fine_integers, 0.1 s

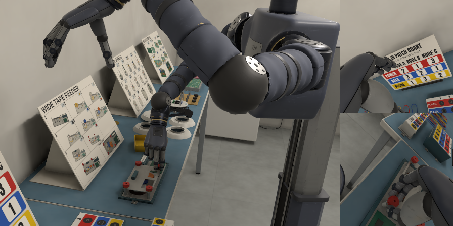R 340 -151 50, 1 -1 -100, 15 99 0, 13, tips 16 33 123, 24 61 125, 6 60 125, -10 41 57, -21 41 52. L 560 254 503, 0 0 -100, -100 0 0, 96, tips 15 12 123, 21 -106 124, 4 -106 125, -13 -107 122, -28 -104 102. Base. Camera 476 1068 699, -12 -93 -35, -99 10 7
33956,-15146,4974,2300,31235,-84,1289,1558,3284,12342,2366,6141,12535,551,6006,12482,-959,4095,5722,-2144,4101,5176,56030,25432,50269,-22220,22208,5,9600,1509,1202,12308,2106,-10566,12423,400,-10620,12530,-1251,-10691,12154,-2811,-10438,10221,0,0,0

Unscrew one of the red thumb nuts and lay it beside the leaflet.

33956,-15134,4959,-4119,31124,-10,0,1652,4872,11746,2193,5104,12199,620,5196,12158,-1047,4167,5590,-2103,4082,5238,55997,25363,50296,-22209,22202,-19,9600,1509,1201,12308,2106,-10566,12423,400,-10620,12530,-1251,-10691,12154,-2811,-10438,10221,3,0,-3
